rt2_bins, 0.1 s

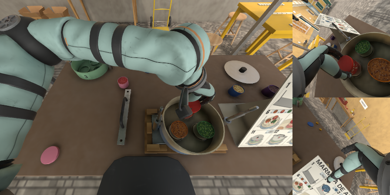R 400 -412 337, -1 0 -100, 99 17 -1, 81, tips 13 -10 103, 18 89 104, 3 90 105. L 361 -149 157, 0 0 -100, -18 98 0, 53, tips 12 -6 104, 18 -71 105, 3 -72 105. Base. Head 0 43. Camera 220 -3 435, 51 0 -86, 0 -100 0

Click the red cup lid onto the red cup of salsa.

0 128 128 128 128 128 128 0 128 128 128 128 128 128 128 128 128 128 128 126 128 128 128 132 128 128 128 128 128 128 128 128 128 128 128 128 128 128
